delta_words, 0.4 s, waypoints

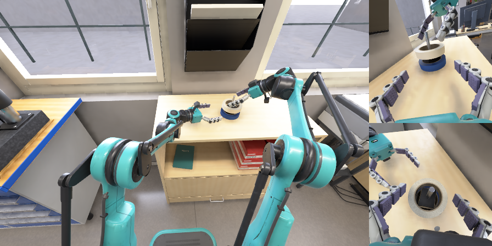R 276 452 667, -58 71 40, 56 0 83, 116. L 175 504 627, 91 15 39, 39 0 -92, 114. Camera 966, 0 69 73, 100 0 0

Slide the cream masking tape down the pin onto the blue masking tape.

R left 1 down 1 away 1 close 28 L right 0
